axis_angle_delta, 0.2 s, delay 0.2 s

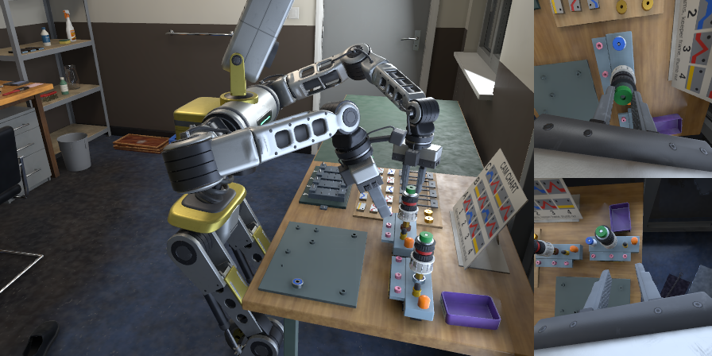R 448 -252 278, 45 12 -88, 26 -97 0, 38. L 509 42 188, 0 0 -100, 95 -31 0, 27. Base. Camera 472 -1044 703, -29 86 -43, 95 32 -2

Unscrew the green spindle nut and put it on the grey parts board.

right position: 0.0 0.0 0.1
left position: 0.0 0.0 0.2; rotation: 0.00 0.00 1.00 42.5; gripper: 1.9
base: 0.0 0.0 0.0
